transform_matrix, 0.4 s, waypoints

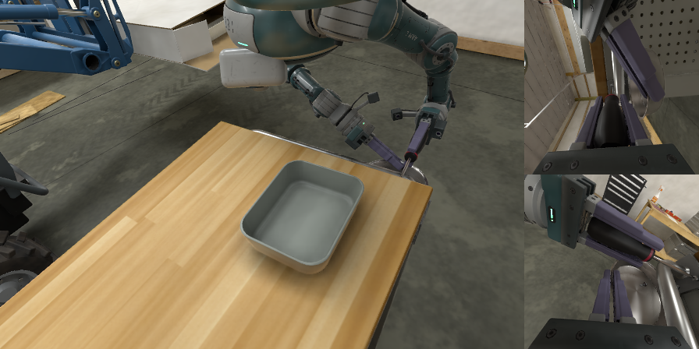R -100 270 843, -28 82 -50, 80 49 35, 5. L -88 303 901, 92 40 1, 0 0 -100, 32. Camera 419 609 1395, -30 -66 -69, -84 53 -14
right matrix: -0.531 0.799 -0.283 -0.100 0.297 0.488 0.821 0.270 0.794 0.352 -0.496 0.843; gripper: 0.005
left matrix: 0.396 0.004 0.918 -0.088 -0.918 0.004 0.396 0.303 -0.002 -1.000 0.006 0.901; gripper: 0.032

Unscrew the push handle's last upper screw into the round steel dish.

right matrix: -0.534 0.798 -0.281 -0.100 0.294 0.487 0.822 0.270 0.793 0.356 -0.495 0.844; gripper: 0.000
left matrix: 0.225 -0.329 0.917 -0.089 -0.535 0.745 0.398 0.303 -0.814 -0.580 -0.008 0.898; gripper: 0.000
